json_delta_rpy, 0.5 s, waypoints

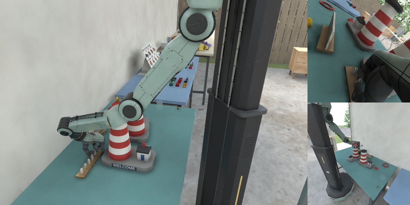R 440 -329 22, -5 -2 -100, -93 -37 5, 0, tips 22 40 128, 25 67 131, 8 52 79, -13 50 70. Base. Camera 475 758 810, -28 -86 -42, -95 30 1

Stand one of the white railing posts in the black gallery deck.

{"arm": {"position": {"x": 5.7, "y": -24.7, "z": 73.1}, "rotation": {"roll": 0.0, "pitch": -0.1, "yaw": 10.1}, "thumb": {"thumb_x": 0.6, "thumb_y": 3.8, "thumb_z": -1.4}, "index": {"index_x": 1.1, "index_y": -4.2, "index_z": -2.0}, "middle": {"middle_x": 0.0, "middle_y": 0.7, "middle_z": -0.5}, "ring": {"ring_x": 0.0, "ring_y": 0.6, "ring_z": -0.9}}}
